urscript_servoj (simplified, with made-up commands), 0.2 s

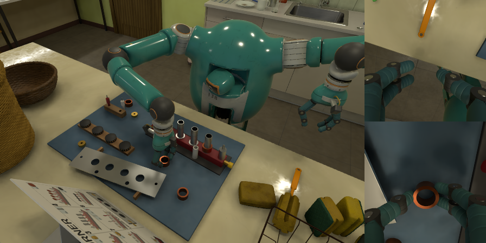R joints 93 52 -75 94 -89 85 74, 499 -139 31, 0 0 -100, -97 22 0, 28, tips 0 -23 145, 12 21 146, -12 22 146. L joints 126 102 -94 129 -64 91 -37, 319 314 190, 0 0 -100, 3 -100 0, 32, tips 0 25 145, 12 -24 147, -12 -24 147. Torso joints 469. Base. Camera 970 66 683, -71 -21 -67, -31 95 2
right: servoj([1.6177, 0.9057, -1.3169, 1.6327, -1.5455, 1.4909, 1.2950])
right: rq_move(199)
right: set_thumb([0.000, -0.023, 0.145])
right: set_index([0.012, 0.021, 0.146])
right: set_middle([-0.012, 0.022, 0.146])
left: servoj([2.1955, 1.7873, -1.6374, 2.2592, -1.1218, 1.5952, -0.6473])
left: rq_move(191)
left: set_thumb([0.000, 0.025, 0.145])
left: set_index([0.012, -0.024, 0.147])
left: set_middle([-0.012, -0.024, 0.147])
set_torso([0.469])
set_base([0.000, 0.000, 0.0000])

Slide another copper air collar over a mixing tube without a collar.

right: servoj([1.6422, 0.9115, -1.3034, 1.6358, -1.5234, 1.5163, 1.2984])
right: rq_move(228)
right: set_thumb([0.000, -0.012, 0.141])
right: set_index([0.012, 0.012, 0.143])
right: set_middle([-0.012, 0.013, 0.143])
left: rq_move(190)
set_base([0.000, 0.000, -0.0004])
